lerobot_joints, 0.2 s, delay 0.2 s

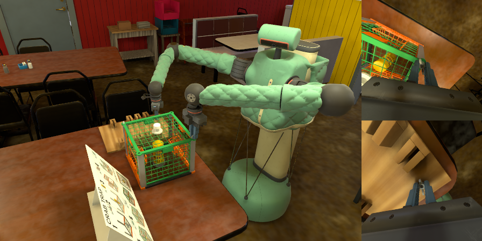R joints 103 68 -112 118 -90 79 -94, 662 -388 27, 0 0 -100, -60 -80 0, 15. L joints 121 38 -114 105 -68 81 65, 752 141 226, 0 0 -100, -9 100 0, 14. Torso joints 501. Camera 1337 916 903, -47 -71 -53, -84 55 0
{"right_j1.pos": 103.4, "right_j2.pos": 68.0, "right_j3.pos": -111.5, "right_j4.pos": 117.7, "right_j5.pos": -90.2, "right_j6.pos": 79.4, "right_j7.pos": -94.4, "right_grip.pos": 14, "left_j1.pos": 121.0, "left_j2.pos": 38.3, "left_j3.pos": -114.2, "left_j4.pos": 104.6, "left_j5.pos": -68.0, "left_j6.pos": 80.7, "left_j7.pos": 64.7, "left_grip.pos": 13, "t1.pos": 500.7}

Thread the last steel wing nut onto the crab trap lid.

{"right_j1.pos": 108.3, "right_j2.pos": 68.2, "right_j3.pos": -110.4, "right_j4.pos": 117.8, "right_j5.pos": -86.1, "right_j6.pos": 83.6, "right_j7.pos": -94.9, "right_grip.pos": 0, "left_j1.pos": 117.8, "left_j2.pos": 39.4, "left_j3.pos": -109.7, "left_j4.pos": 104.6, "left_j5.pos": -70.3, "left_j6.pos": 83.4, "left_j7.pos": 22.2, "left_grip.pos": 0, "t1.pos": 500.5}
